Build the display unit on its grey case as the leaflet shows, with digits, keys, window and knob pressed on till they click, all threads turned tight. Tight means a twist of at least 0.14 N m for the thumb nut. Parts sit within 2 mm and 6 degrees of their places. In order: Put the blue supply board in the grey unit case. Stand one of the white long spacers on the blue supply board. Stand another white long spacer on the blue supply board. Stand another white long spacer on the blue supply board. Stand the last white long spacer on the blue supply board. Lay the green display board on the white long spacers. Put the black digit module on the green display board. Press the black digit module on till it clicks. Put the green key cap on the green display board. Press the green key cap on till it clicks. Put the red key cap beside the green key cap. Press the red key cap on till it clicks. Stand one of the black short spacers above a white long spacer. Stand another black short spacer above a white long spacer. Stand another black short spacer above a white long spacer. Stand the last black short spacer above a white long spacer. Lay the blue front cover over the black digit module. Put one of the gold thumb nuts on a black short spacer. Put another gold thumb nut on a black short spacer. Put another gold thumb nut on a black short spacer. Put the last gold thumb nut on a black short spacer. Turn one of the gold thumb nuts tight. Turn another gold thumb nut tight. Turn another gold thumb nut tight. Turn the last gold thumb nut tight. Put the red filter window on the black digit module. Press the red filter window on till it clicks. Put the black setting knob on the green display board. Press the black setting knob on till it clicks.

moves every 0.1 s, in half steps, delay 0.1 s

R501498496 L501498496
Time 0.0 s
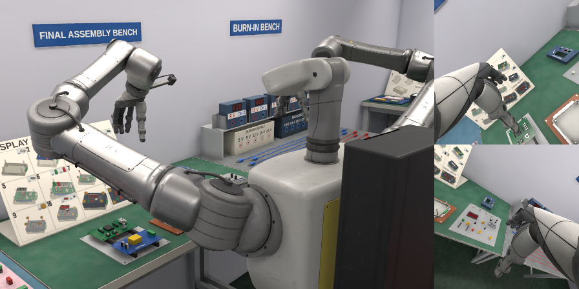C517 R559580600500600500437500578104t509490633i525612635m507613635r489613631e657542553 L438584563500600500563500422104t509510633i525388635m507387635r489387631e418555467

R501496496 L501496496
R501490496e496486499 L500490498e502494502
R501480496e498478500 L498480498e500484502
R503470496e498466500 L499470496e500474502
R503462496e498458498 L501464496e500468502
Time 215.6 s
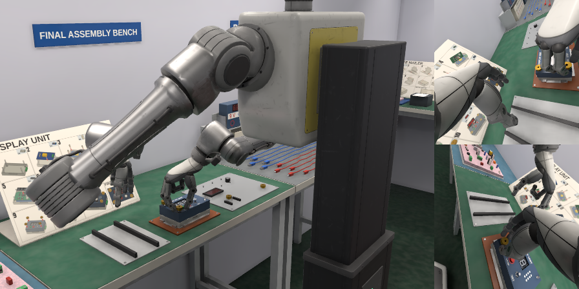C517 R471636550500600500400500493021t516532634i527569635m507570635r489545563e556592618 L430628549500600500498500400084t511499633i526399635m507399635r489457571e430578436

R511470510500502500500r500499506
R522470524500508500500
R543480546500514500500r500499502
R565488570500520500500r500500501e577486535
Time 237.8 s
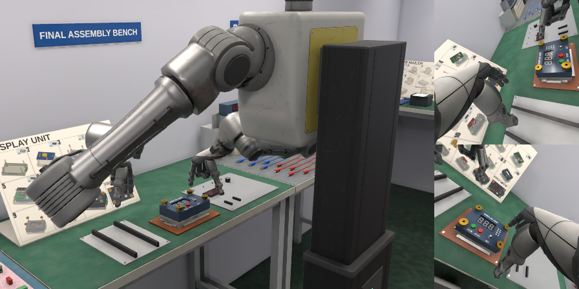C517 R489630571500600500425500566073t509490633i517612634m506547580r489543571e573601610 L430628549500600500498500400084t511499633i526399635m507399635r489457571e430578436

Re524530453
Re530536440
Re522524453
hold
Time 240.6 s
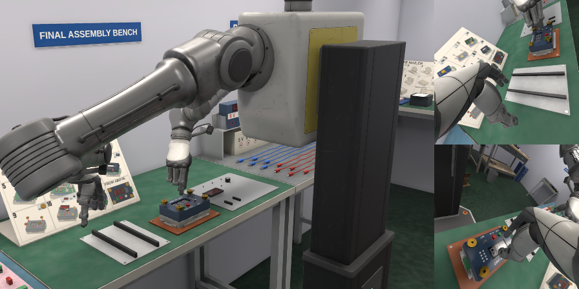C517 R472629566499600500490500400014t515528634i517570635m506547579r489543571e532540641 L416627516500600500498500400084t511499633i526399635m507399635r489457571e433553408

R483500491500430498500t500504499i500496499m500500499r500500499
R481500491500418498500t500499500i500501500m500500501r500499500e421512438
R477502490500408500500t500499501e411508424
R475502492502402500500i499504501r500500501e409504414
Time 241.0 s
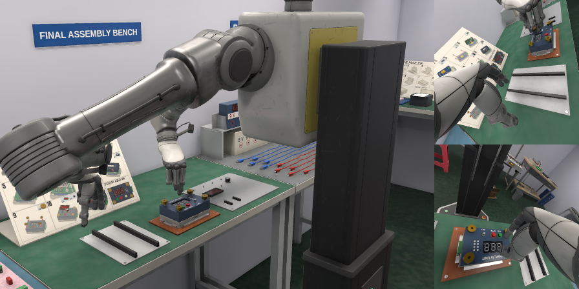C517 R468629564500600499545500411011t515530633i517569635m507547579r489543571e515542629 L416626516500600500498500400084t511499633i526399635m507399635r489457571e433553408

R473502491502396500500e410504404
R475502490502394500500e417500401
R477502490502400500500e429498405
R479504494504412501500e445498418
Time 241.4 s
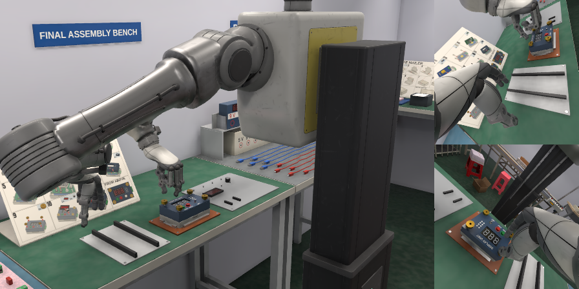C517 R462630562500600498593499464014t515529634i516572635m507547580r489543571e499542611 L416627516500600500498500400084t511499633i526399635m507399635r489457571e433553408

R484506497504432501500e462500437
R490506498504454501500
R496504499504478503500
hold
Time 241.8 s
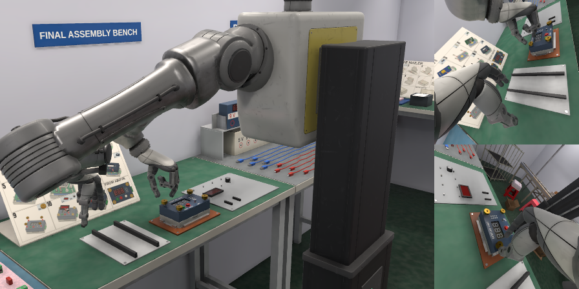C517 R458631561501600499600499506014t515529634i516572635m507547580r489543571e494542602 L416626516500600500498500400084t511499633i526399635m507399635r489457571e433553409

hold
R504498501500500500500
hold
hold
hold
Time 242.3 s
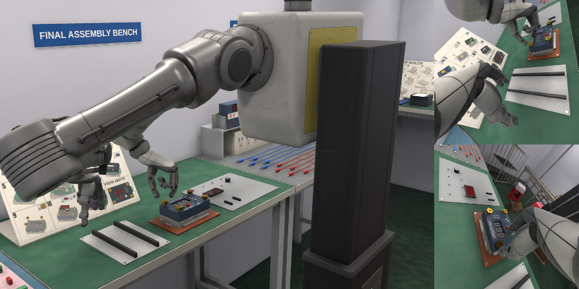C517 R458631561500600500600500507014t515529634i516572635m507547580r489543571e494542602 L416626516500600500498500400084t511499633i526399635m507399635r489457571e433553409

hold
L504498501
L506496503
hold
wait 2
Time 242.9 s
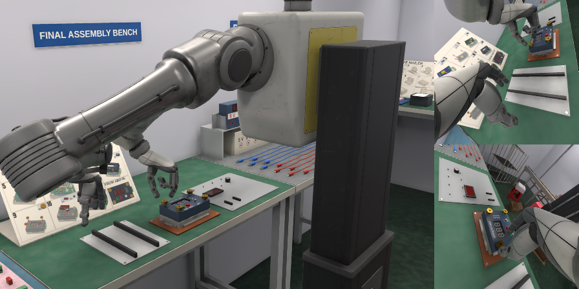C517 R458631561500600500600500507014t515529634i516572635m507547580r489543571e494542602 L417626517500600500498500400084t511499633i526399635m507399635r489457571e433553409

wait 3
R502508500
R502518500
R502522500
R502518502t501503500i500498500
R502510502t501506500i500495500
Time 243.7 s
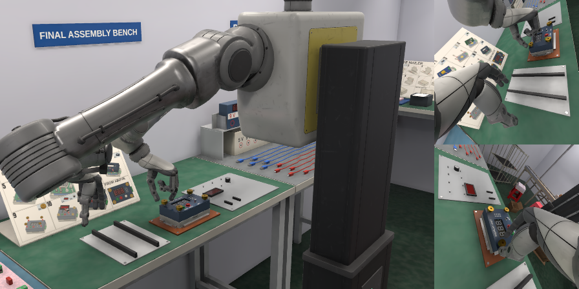C517 R458635561500600500600500507014t515529634i516572635m507547580r489543571e494545601 L417626517500600500498500400084t511499633i526399635m507399635r489457571e433553409

Rt501506500
R504500499t501505500i501495500
Rt501505500i501495500
Rt500503499i500497499
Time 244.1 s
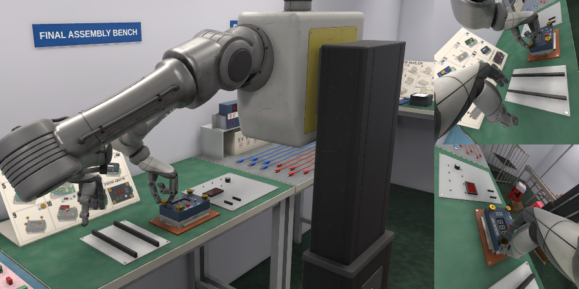C517 R458636562500600500600500507006t516535635i517567636m507547580r489543571e494545600 L417626517500600500498500400084t511499633i526399635m507399635r489457571e433553409

Rt501507498i501493498m500500498r500500498
Rt501512496i501489496m500500496r500500497
Rt501512496r500500497
Rt501513496i501489496m500500497r500500497
Rt501512497i502489497m500500497r500500497
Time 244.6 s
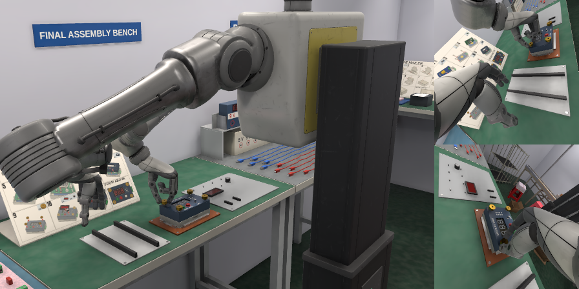C517 R458636561500600500600500507004t516536634i517566635m507547577r489543569e494545600 L417626517500600500498500400084t511499633i526399635m507399635r489457571e433553409

Rt501512497m500500497r500500497
Rt501512497m500500497r500500497
R502498500500502500500t502514496i502487496m500500497r500501497
R502498500500516500500t502515495m500500497r500501497
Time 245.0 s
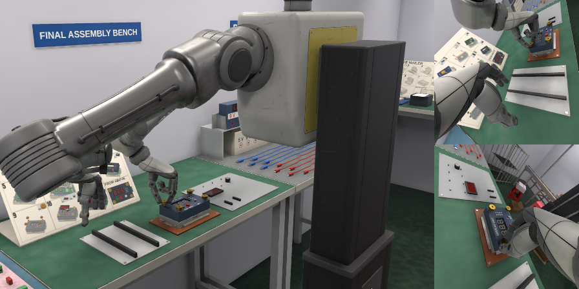C517 R458636561500600500600500507005t516536634i517566636m507547574r489543565e494545600 L417626517500600500498500400084t511499633i526399635m507399635r489457571e433553409

R504498501500536500500t502515495i502486495m500500497
R504498501500566500500t502515495m500500497r500501498e521506532
R502496500500592500500t502515495m500501497
R502496500500594500500t502515495r500502499
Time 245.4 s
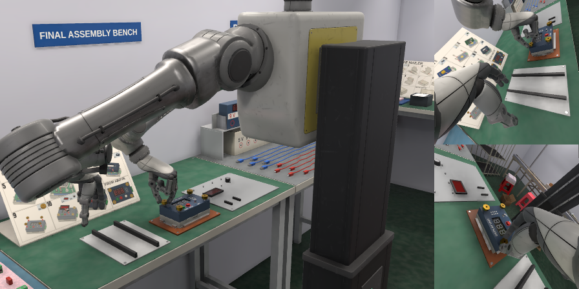C517 R458636561500600500598500482004t516536634i517565635m507548570r489545562e497546604 L417626517500600500498500400084t511499633i526399635m507399635r489457571e433553409

R502498502500578500500t501511497i501489497e537508549
R502496500500532502500t500504499i500496499m500500501r500499500 L502498498
R502496498498482502500t500499500i501500500m500499501
R502496498498434502500i501500500
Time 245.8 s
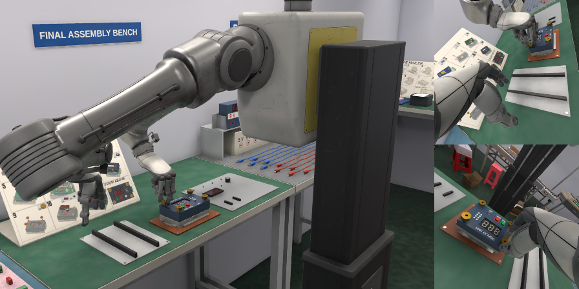C517 R458636562500600501579500439006t516535634i517567636m507548568r489545561e502547612 L417626517500600500498500400084t511499633i526399635m507399635r489457571e433553408

R502496500500402500500t500499500i500500499e454488434
R504498501502386500500t500499500i500500499
R504498501502388500500t500503499i499496499m500499511r500499511
R504498501502406500500t501509498i501491498m500499510r500499509e471484455
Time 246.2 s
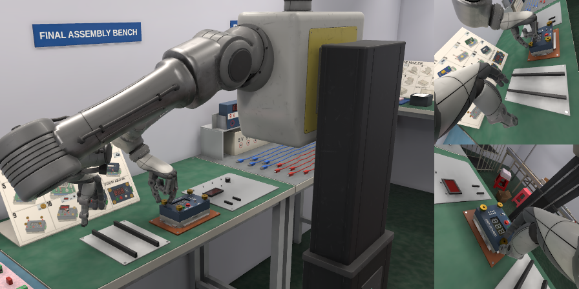C517 R458636561500600499600500491008t516534634i517568635m507548569r489545561e496546603 L416626516500600500498500400084t511499633i526399635m507399635r489457571e433553408

R504500501502434500500t501514496i501486496m500501503r500500503
R502498500502480500500t501515496i502486496m500500497r500500497
R502498500502524500500t501514496r500500497
R502498502500568500500t501514496m500500497r500500497
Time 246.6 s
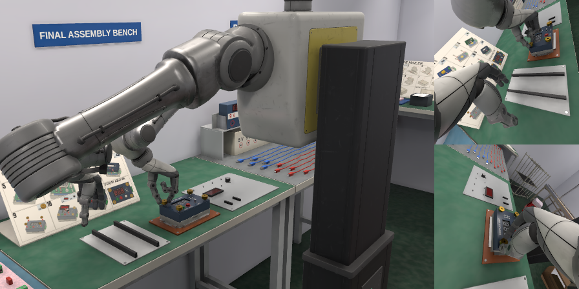C517 R458636561500600500594500534004t516536634i517565635m507547575r489544566e493544598 L417626516500600500498500400084t511499633i526399635m507399635r489457571e433553409

R502498500500598500500t501514496m500500497r500501497e526516537
R504498503500614500500t501514495m500500497r500501497
R504498501500618500500t501514495m500500497r500501497e544514566
R502498500498618502500t501514495m500500497
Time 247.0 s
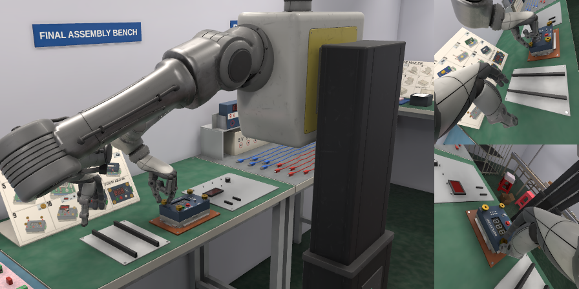C517 R458636561500600501597500477004t516536634i517565635m507547572r489544563e497546605 L417626517500600500498500400084t511499633i526399635m507399635r489457571e433553409

R502498500498616502500t501514496m500501497r500501498e564508581
R504498501498610502500t500514496
R502498500498602502500t500514496m500501499r500501499
R502498500498584502500t500514496e558498556
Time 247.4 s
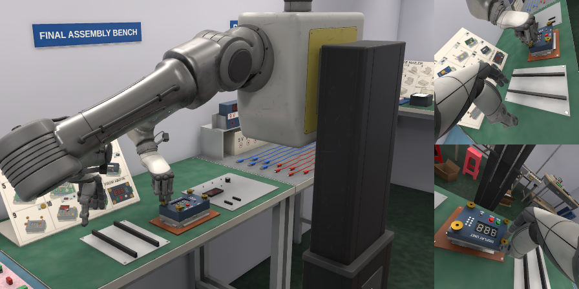C517 R458636561500600501550501414004t516536634i517565635m507548568r489546561e509548621 L417626517500600500498500400084t511499633i526399635m507399635r489457571e433553408

R502498498498562502500t501511497i502490497
R502498498498524502500t500504499i500497499
R504498499498488502500t500499500i500501500
R502498500500448500500
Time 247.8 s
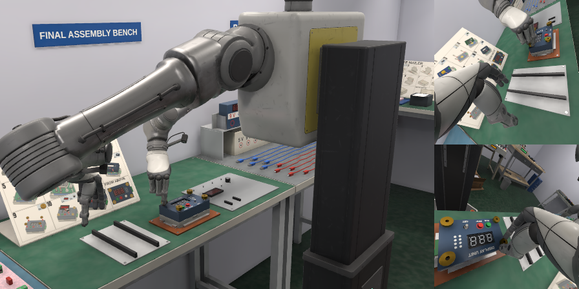C517 R458636561500600501509501400005t516535634i517565635m507548568r489546560e517547629 L417626517500600500498500400084t511499633i526399635m507399635r489457571e433553408

R504496501500418500500i500501500e442502444
R502496498500396500500t500499500
R502496498500386500500t500497500i500502500
R504498499502380500500t500496499i500502499e424492406
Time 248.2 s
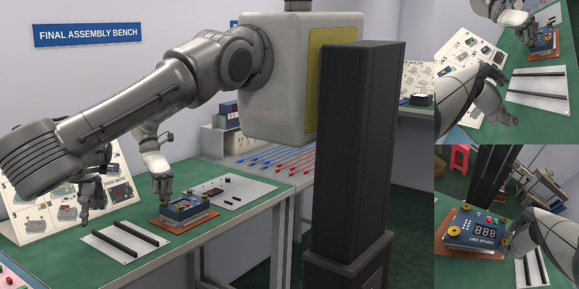C517 R458636562499600500557500418008t516534634i517568636m507548568r489546560e508548620 L417626516500600500498500400084t511499633i526399635m507399635r489457571e433553409

R504498501502378500500t500498500m500500502r500499502
R504498501502376498500t500499500r500499505
R504498501504380499500t500501501m499499512r500498511e457484430
R504498501504402501500t501505500i500497500r500498509
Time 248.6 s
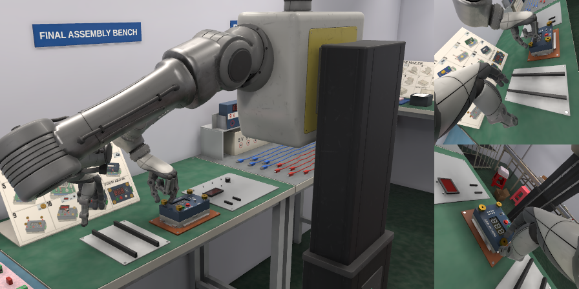C517 R458636561500600499599500489012t515531634i517570635m507548570r489545562e497546604 L417626516500600500498500400084t511499633i526399635m507399635r489457571e433553409

R502498500502430500500i500497501
R502500502502476500500t501505500
R504498503502522500500t500499500i500496500
R504498501500568500500t500502499i500497499e510510516
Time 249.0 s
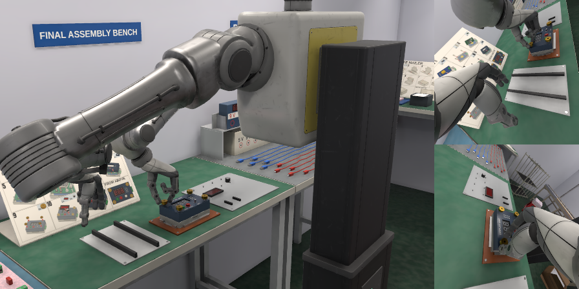C517 R458636561500600500593500537007t516534634i517568636m507547580r489543571e493544598 L417626516500600500498500400084t511499633i526399635m507399635r489457571e433553409

R502498500500600500500t501508498i501492498m500500498r500500498
R502498500500614500500t501514496i501489496m500500496r500500497
R502498500500618500500t501514496i502487496r500500497e544516564
R502496500498618502500t501514496i502487496m500500497r500500497
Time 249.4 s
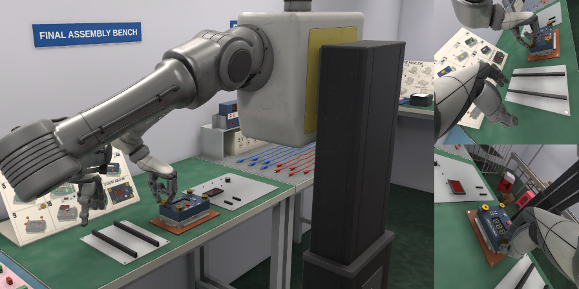C517 R458636561500600501594500467004t516536634i517566635m507547578r489543569e500547608 L417626517500600500498500400084t511499633i526399635m507399635r489457571e433553409

R502496500498616502500t501514496m500500497r500500497e564508581
R502498500498610502500t501513496m500500497r500500497
R502496498498602502500t501514496m500500497r500500497e564500569
R502498498498584502500t501514496m500500497r500501497
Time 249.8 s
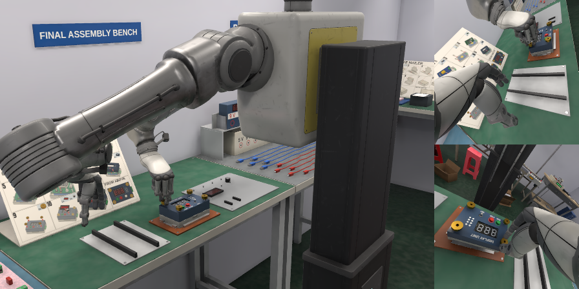C517 R458636561500600501542501409004t516536634i517565635m507547574r489543565e513548624 L417626517500600500498500400084t511499633i526399635m507399635r489457571e433553408

R502498498498562502500t501510497i502490497
R502496498498526502500t500504499i500497499m500500501r500500501
R502496498498488502500t500500499i500501500m500500502r500499502
R502498500500448500500t500500499
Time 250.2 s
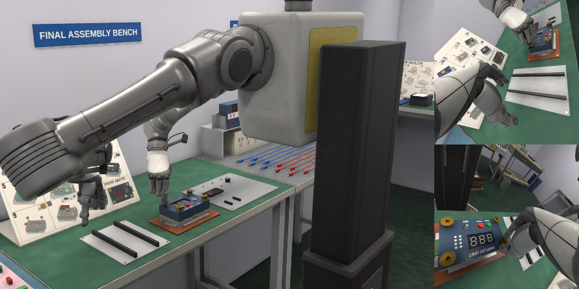C517 R458636561500600501509501400005t516535634i517565635m507548572r489544563e518547629 L417626517500600500498500400084t511499633i526399635m507399635r489457571e433553408

R502498500500416500500t500499500i500501500e441504442
R502496498500396500500
R504496499500386500500t499497500i499502499e421494412
R504496499500378498500i500502500
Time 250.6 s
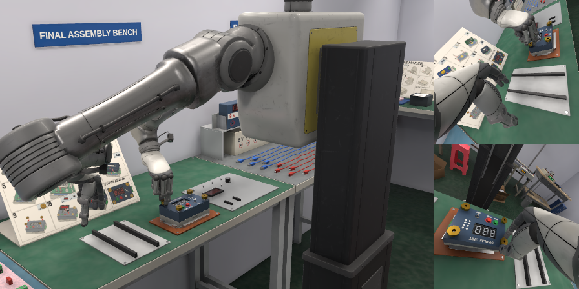C517 R458636561499600500556500417008t516533634i517568636m507548574r489543565e509548620 L417626516500600500498500400084t511499633i526399635m507399635r489457571e433553408

R504496501502376498500
R504498501502376500500i500501500m500500502r500500503e446486420
R504500501502380500500t500501500i499499500m500499506r500500506
R504500501504400501500t501504500i500495500r500500506
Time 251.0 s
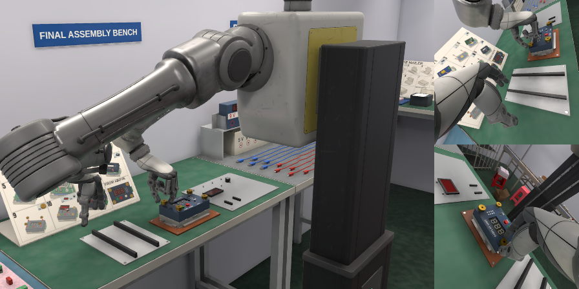C517 R458636561499600499599500488011t515531634i517570635m507548574r489543566e496546604 L417626516500600500498500400084t511499633i526399635m507399635r489457571e433553409

R504498501504432499500i500496500
R504498501502478500500i500495500e492492487
R504498501500522500500t500501500i500497499
R502498500500568500500t500506498i501492497m500500499r500501498
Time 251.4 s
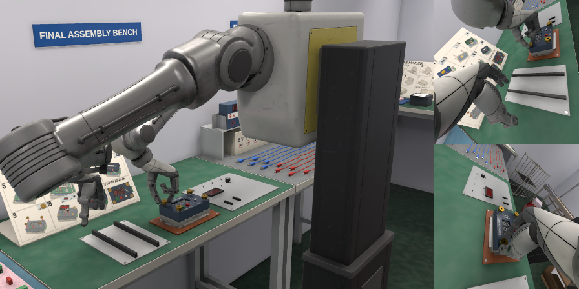C517 R458636561500600500593500537007t516534634i517567636m507547580r489543572e493544598 L417626516500600500498500400084t511499633i526399635m507399635r489457571e433553409

R502498500500598500500t501512496i502488496m500500496r500500497e523518534
R502498502500614500500t501513496i502487496r500500497
R502496500500618500500t501513496m500500497r500500497e546514566
R502496500498618500500t501512497m500500497r500500497
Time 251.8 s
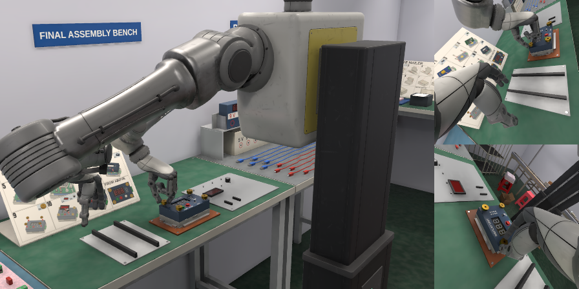C517 R458636561500600501597500477005t516535633i517565635m507547577r489543569e497547605 L417626517500600500498500400084t511499633i526399635m507399635r489457571e433553409

R502496500498616502500t501512497m500500497r500500497e564508581
R502496500498610502500t501512497m500500497r500500497
R502496500498602502500t501513496m500500497r500501497
R502498502498584502500t501512496m500500497r500501497e556496556
